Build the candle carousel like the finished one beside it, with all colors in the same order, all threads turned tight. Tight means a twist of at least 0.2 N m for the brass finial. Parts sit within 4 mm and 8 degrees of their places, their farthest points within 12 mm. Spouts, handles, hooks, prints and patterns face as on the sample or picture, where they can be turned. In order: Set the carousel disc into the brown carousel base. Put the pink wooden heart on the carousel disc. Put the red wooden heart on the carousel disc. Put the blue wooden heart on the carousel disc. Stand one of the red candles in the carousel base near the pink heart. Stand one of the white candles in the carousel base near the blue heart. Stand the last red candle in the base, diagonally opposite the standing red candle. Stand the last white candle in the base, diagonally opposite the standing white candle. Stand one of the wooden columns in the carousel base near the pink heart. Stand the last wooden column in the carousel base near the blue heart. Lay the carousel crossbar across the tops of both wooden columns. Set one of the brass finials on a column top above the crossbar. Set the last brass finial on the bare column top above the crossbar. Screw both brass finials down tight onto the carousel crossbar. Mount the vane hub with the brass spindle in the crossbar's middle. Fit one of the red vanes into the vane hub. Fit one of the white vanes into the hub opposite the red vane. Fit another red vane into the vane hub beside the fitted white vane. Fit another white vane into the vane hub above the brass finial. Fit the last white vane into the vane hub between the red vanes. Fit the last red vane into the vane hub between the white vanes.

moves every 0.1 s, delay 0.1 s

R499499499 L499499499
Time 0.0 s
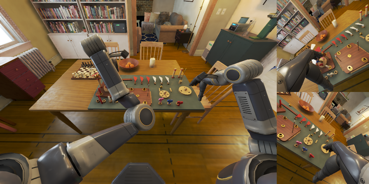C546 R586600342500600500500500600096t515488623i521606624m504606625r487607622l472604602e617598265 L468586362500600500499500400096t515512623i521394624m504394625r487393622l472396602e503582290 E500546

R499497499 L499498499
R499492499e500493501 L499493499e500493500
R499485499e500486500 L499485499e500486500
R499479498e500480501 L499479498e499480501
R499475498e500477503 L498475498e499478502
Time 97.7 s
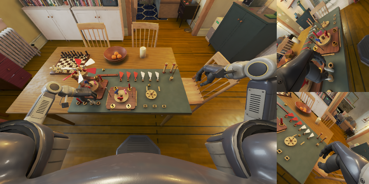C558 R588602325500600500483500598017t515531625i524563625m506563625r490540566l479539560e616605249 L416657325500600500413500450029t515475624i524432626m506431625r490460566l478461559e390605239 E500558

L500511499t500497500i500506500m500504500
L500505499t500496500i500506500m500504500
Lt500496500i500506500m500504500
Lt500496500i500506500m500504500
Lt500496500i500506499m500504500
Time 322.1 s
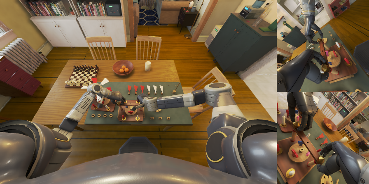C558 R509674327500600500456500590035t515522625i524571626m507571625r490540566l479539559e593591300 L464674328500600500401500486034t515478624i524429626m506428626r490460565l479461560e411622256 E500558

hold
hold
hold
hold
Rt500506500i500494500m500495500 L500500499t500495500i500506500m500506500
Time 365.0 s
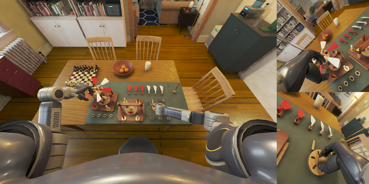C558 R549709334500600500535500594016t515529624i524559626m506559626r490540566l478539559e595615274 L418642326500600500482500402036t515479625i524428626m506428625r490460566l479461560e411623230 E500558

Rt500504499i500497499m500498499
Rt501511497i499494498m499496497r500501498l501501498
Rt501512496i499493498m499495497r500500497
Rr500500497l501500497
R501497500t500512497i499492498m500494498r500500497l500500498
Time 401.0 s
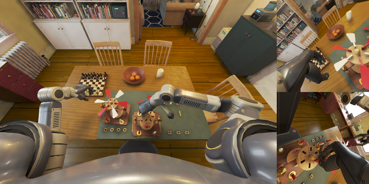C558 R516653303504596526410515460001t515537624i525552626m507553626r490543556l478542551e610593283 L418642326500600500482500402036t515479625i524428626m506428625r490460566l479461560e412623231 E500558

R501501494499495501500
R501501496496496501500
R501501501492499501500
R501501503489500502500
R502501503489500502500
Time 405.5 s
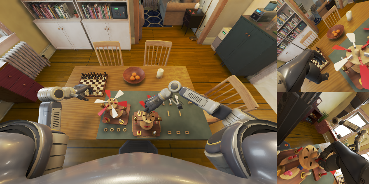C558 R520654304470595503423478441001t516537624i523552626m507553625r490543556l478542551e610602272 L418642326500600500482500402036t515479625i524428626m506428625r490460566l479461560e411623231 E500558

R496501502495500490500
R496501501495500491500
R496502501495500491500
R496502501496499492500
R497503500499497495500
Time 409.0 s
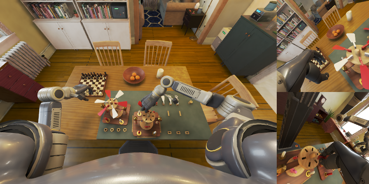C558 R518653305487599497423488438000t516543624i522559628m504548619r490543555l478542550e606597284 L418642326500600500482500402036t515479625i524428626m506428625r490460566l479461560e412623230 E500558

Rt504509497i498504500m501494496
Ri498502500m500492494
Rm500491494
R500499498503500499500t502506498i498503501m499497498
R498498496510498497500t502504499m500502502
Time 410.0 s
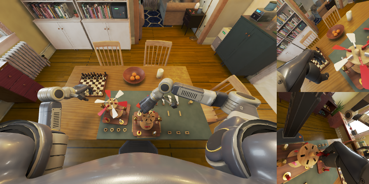C558 R516652304494598521426510434000t521556620i518568629m504549620r490543555l478542550e608591287 L418642326500600500482500402036t515479625i524428626m506428625r490460566l479461560e412623230 E500558

R496498495515498495500
R497498495516497495500t501503498
R497498494515497495500
R497499496512498496500
R499502498
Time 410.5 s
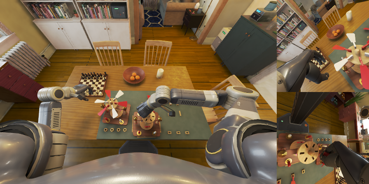C558 R514651302502588548431535437000t522557619i518568629m504547618r490543555l478542550e605588291 L418642326500600500482500402036t515479625i524428626m506428625r490460566l479461560e411623230 E500558

R500503497501498500500
R501502494500496500500
R502501494498496501500
R502500499494498502500
R502499504490499502500
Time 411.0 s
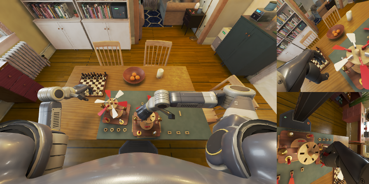C558 R514652301500586551435539435000t522557619i518568629m504547618r490543555l478542550e604588292 L418642326500600500482500402036t515479625i524428626m506428625r490460566l479461560e412623230 E500558

R501499505489500502500
R501500505490500502500e501497501
R501500505490500502500e500499501
R501500505490500502500e499502500
R501500505490500503500e498505499
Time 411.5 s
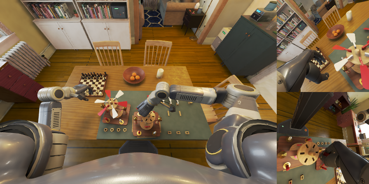C558 R514652303496594534434523429000t522557619i518568629m504547618r490543555l478542550e605587292 L418642326500600500482500402036t515479625i524428626m506428625r490460566l479461560e412623230 E500558

R501501504493502503500e500504498
R502503502498505502500e503504495
R502503500501504501500
R501501499501502500500
R501500498
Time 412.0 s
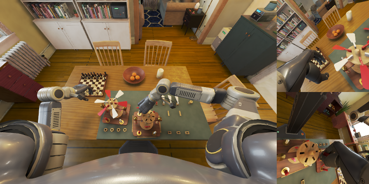C558 R515653305494597525430514430000t522557619i518568629m504547618r490543555l478542550e606588290 L418642325500600500482500402036t515479625i524428626m506428625r490460566l479461560e411623230 E500558

hold
hold
R501497500498500501500
R501494501496500502500
R501492501
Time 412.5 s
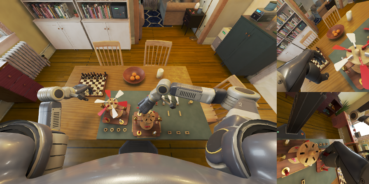C558 R515653305494597524429513430000t522557619i518568629m504547618r490543555l478542550e606589290 L418642326500600500482500402036t515479625i524428626m506428625r490460566l479461560e411623230 E500558

R501493500
R501495499
hold
hold
R500500499
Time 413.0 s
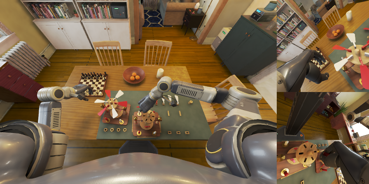C558 R515650305493597522429510430000t522557619i518568629m504547618r490543555l478542550e607588290 L418642326500600500482500402036t515479625i524428626m506428625r490460566l479461560e411623230 E500558

hold
R500497500
R500493501500501500500
R501489502500502500500
R501487503500502500500
R505484504500502500500
R509483504500503500500
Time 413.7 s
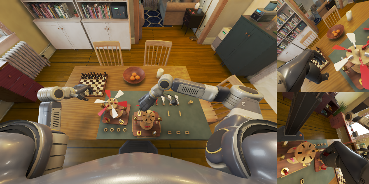C558 R515646306493597522428510432000t522557619i518568629m504547618r490543555l478542550e607586290 L418642326500600500482500402036t515479625i524428626m506428625r490460566l479461560e411623230 E500558

R518486503500504500500e513490490
R526491501500504500500e519491482
R532496499500504500500e522495474
R535500497500505500500e522497469
R537502496500505500500e521498466
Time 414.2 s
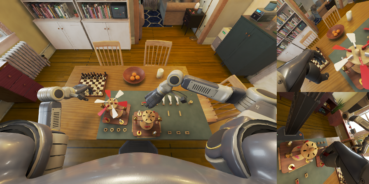C558 R526640308495597522423510437000t522557619i518568629m504547618r490543555l478542550e615582282 L418642325500600500482500402036t515479625i524428626m506428625r490460566l479461560e411623230 E500558

R537503496500505500500e518498465
R536503496500505500500e516497465
R536503496500505500500e513496467
R537503496500505499500
R537502497500505499500
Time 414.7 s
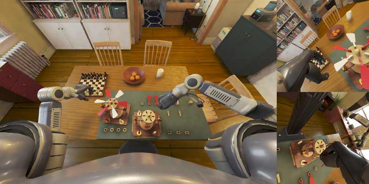C558 R546641307496597523417510445000t522557619i518568629m504547618r490543555l478542550e625581263 L418642326500600500482500402036t515479625i524428626m506428625r490460566l479461560e411623231 E500558

R536502497500505500500
R536503497500505500500e505496471
R536504496500505499500e503495475
R536505496500504499500e502496476
R535508496500505500500e500499479
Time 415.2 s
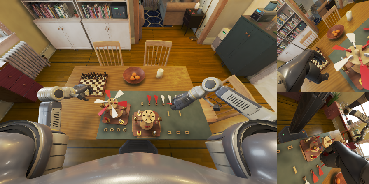C558 R566643305499597523412510453000t522557619i518568629m504547618r490543555l478542550e628579246 L418642326500600500482500402036t515479625i524428626m506428625r490460566l479461560e411623231 E500558

R533512496500505500500e499502480
R531517496500505500500e498505483
R528522496500505500500e497507487
R522527496500505499500
R517530496500505499500
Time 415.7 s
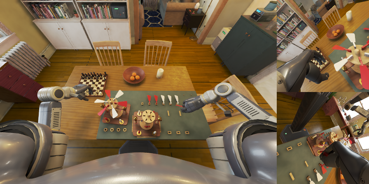C558 R584651304500597523408510461000t522557619i518568629m504547618r490543555l478542550e627581235 L418642326500600500482500402036t515479625i524428626m506428625r490460566l479461560e411623231 E500558

R512533496500505500500
R507534496500505500500e494515497
R503536496500505499500e494515499
R501536496500505499500e492517499
R500536496500505500500e491519499
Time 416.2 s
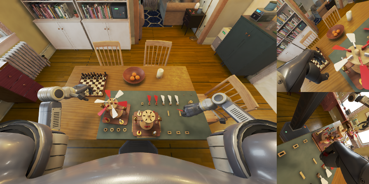C558 R590670302503597523405510470000t522557619i518568629m504547618r490543555l478542550e624589232 L418642326500600500482500402036t515479625i524428626m506428625r490460566l479461560e411623231 E500558

R500535497500505500500e491518500
R499532497501505500500e491517500
R499529497501504500500
R500526497500503500500
R500522497500503500500
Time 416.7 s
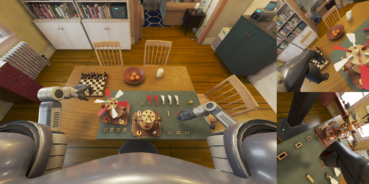C558 R590689301505597523403510479000t522557619i518568629m504547618r490543555l478542550e619599232 L418642326500600500482500402036t515479625i524428626m506428625r490460566l479461560e411623231 E500558

R499518498500503499500
R500514498500502499500
R499511498500501500500
R500508499500501500500
hold
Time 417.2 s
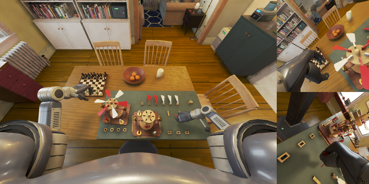C558 R590698300507597522402510483000t522557619i518568629m504547618r490543555l478542550e615605233 L418642326500600500482500402036t515479625i524428626m506428625r490460566l479461560e411623231 E500558

R500500499
hold
hold
R498502499500505500500
R496505500500510500500
R494507500501513500500e495505492
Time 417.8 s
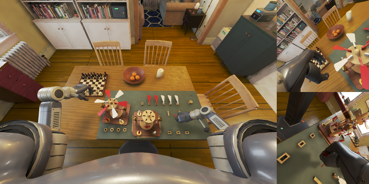C558 R590700300507597521402510486000t522557619i518568629m504547618r490543555l478542550e615606232 L418642326500600500482500402036t515479625i524428626m506428625r490460566l479461560e411623231 E500558

R493508500501515500500
R494508501500515500500
R494508501500514500500
R494507500500510500500
R495505500500506500500
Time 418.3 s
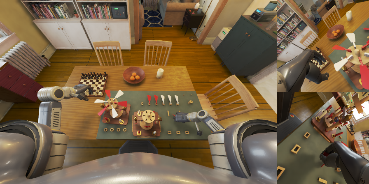C558 R587704300513597519401511512000t522557619i518568629m504547618r490543555l478542550e611609228 L418642326500600500482500402036t515479625i524428626m506428625r490460566l479461560e411623231 E500558

R497503500
hold
hold
hold
Rt496492502i502504500
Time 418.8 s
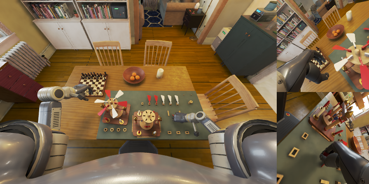C558 R586706301514597518402511517000t522557619i518568629m504547618r490543555l478542550e610610227 L418642326500600500482500402036t515479625i524428626m506428625r490460566l479461560e411623231 E500558

Rt496488504i502505500
Rt495484505
Rt496484504i500504500
Rt496484503
Rt497484502
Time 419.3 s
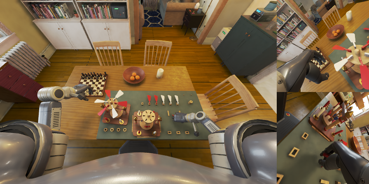C558 R586706301514597518402511517005t516538625i520568629m504547618r490543555l478542550e610610227 L418642326500600500482500402036t515479625i524428626m506428625r490460566l479461560e411623231 E500558

Rt497483501
Rt497483501
Rt497483500
Rt497483499
Rt498484498
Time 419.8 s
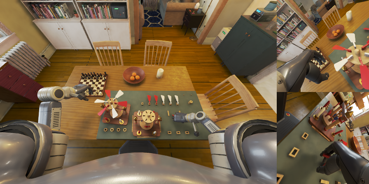C558 R586706301514597518402511517031t512512626i519568629m504547618r490543555l478542550e610610227 L418642326500600500482500402036t515479625i524428626m506428625r490460566l479461560e411623231 E500558

Rt498488498
Rt499492499
hold
hold
hold
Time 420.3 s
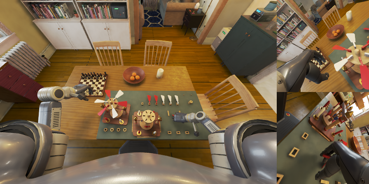C558 R586706301514597518402511517047t509496624i519568629m504547618r490543555l478542550e610610227 L418642326500600500482500402036t515479625i524428626m506428625r490460566l479461560e411623231 E500558

hold
hold
hold
hold
hold
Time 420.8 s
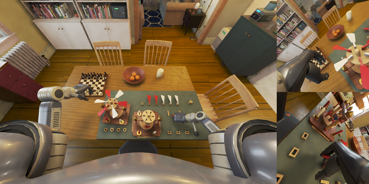C558 R586706301514597518402511517047t509496624i519568629m504547618r490543555l478542550e610610227 L418642326500600500482500402036t515479625i524428626m506428625r490460566l479461560e411623231 E500558

hold
hold
hold
R500501497499501501500
R499503495497501503500
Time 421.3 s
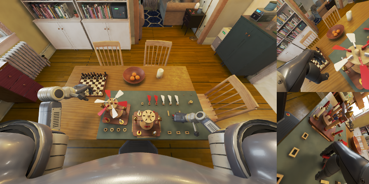C558 R586706300514597518402510517047t509496624i519568629m504547618r490543555l478542550e610610227 L418642326500600500482500402036t515479625i524428626m506428625r490460566l479461560e411623231 E500558

R498504493496500503500
R498505493496500503500
R498506492495501504500
R499507493494501505500
R498507494494500505500
